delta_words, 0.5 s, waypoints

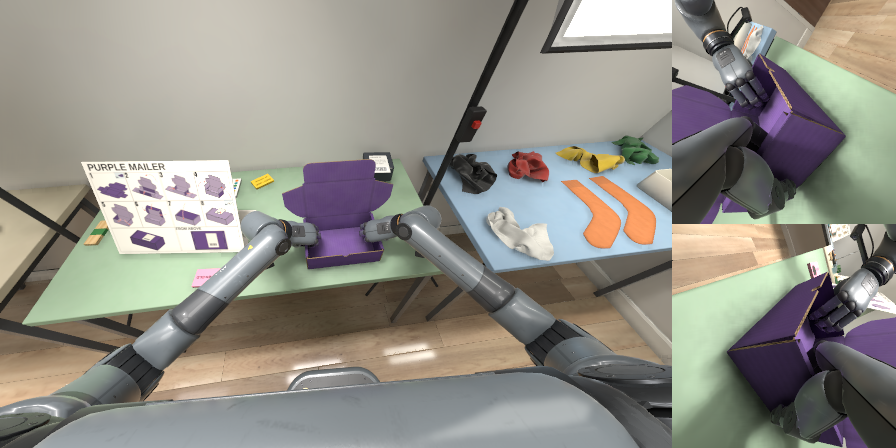R 127 639 447, -1 85 52, -99 5 -10, 3, tips 16 35 123, 24 54 123, 6 56 123, -13 56 120. L -99 628 410, -9 92 38, -98 -1 -19, 4, tips 17 -39 122, 25 -59 124, 6 -61 123, -14 -62 120. Base. Head -4 52. Camera 661, 0 79 62, 100 0 0

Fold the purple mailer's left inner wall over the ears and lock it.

R right 1 down 13 near 1 tipnear 1 tipright 1 close 3t506534484i499482492m500494497r500499500 L right 6 down 9 near 1 tipaway 25 cw 1 tipleft 4 close 4t502492497i500502499m500499500r500500501 B500500500
